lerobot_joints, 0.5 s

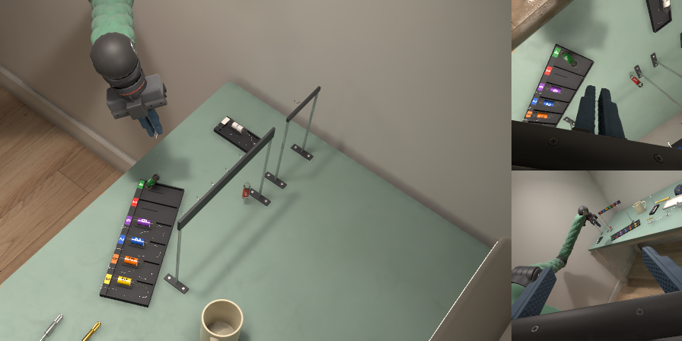R joints 39 45 -17 131 -58 56 -4, 551 -111 399, -6 100 -7, 90 2 -43, 110. L joints -41 63 64 110 -126 106 -9, 416 896 189, 9 38 -92, -9 92 37, 6. Torso joints 569. Camera 1510 917 1555, -59 11 -80, 4 99 11
{"right_j1.pos": 38.6, "right_j2.pos": 45.3, "right_j3.pos": -17.2, "right_j4.pos": 131.4, "right_j5.pos": -58.3, "right_j6.pos": 56.4, "right_j7.pos": -3.7, "right_grip.pos": 100, "left_j1.pos": -40.5, "left_j2.pos": 62.7, "left_j3.pos": 64.0, "left_j4.pos": 110.2, "left_j5.pos": -126.4, "left_j6.pos": 106.0, "left_j7.pos": -9.0, "left_grip.pos": 5, "t1.pos": 569.1}

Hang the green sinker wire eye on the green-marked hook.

{"right_j1.pos": 38.6, "right_j2.pos": 45.3, "right_j3.pos": -17.2, "right_j4.pos": 131.3, "right_j5.pos": -58.3, "right_j6.pos": 56.4, "right_j7.pos": -3.7, "right_grip.pos": 100, "left_j1.pos": -48.7, "left_j2.pos": 66.5, "left_j3.pos": 68.1, "left_j4.pos": 108.7, "left_j5.pos": -134.6, "left_j6.pos": 89.5, "left_j7.pos": -63.4, "left_grip.pos": 6, "t1.pos": 568.9}
